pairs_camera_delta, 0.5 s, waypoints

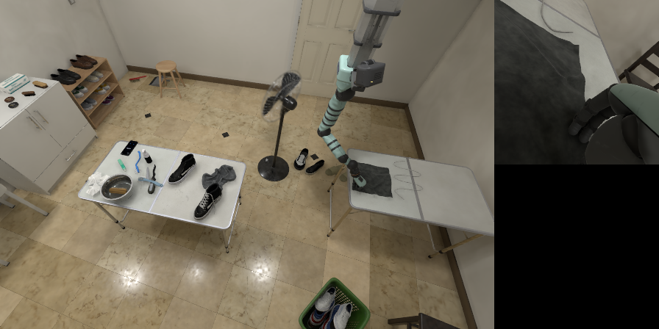R 864 174 1814, -1 60 80, 79 50 -36, 37, tips 15 21 124, 23 73 125, 5 73 125, -11 40 66, -27 38 60. Base. Camera 1563, 1 -60 -80

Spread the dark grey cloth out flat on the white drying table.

position x=-1 y=-47 z=-50 rotation rx=-0.5 ry=+0.4 rz=-0.2 grip=+1 thumb thumb_x=+0 thumb_y=-1 thumb_z=+0 index index_x=+0 index_y=+0 index_z=+0 middle middle_x=+0 middle_y=+0 middle_z=+0 ring ring_x=+0 ring_y=+0 ring_z=+0 little little_x=+0 little_y=+0 little_z=+0 | base forward=+0 left=+0 turn_left=+0.0
